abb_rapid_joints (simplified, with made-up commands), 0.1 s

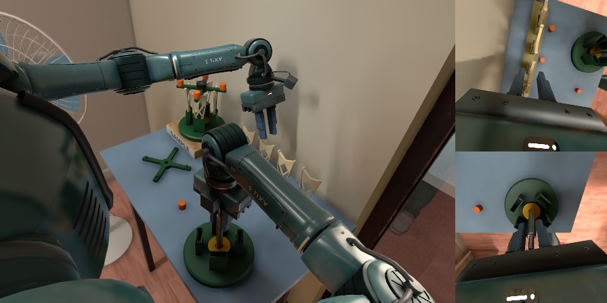R joints 67 15 -84 106 -111 96 77, 358 10 930, 0 1 -100, 20 -98 -1, 22. L joints 73 20 -61 52 -97 88 -64, 610 126 987, -1 -36 -93, -100 3 0, 26. Torso joints 454. Base. Camera 120 -270 1430, 51 58 -64, 77 -63 4
T_ROB_R: MoveAbsJ [67.4,14.9,-83.7,105.7,-110.7,95.6,77.2], v10, fine, tool0;
T_ROB_R: g_MoveTo 22.0;
T_ROB_L: MoveAbsJ [73.0,20.1,-61.4,52.5,-97.3,87.9,-64.0], v10, fine, tool0;
T_ROB_L: g_MoveTo 26.0;
Set_torso [453.9];
Set_base [0.0,0.0,0.0];

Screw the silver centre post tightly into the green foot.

T_ROB_R: MoveAbsJ [70.2,15.1,-86.5,105.8,-108.5,93.2,50.3], v150, fine, tool0;
Set_base [0.0,-0.1,0.0];
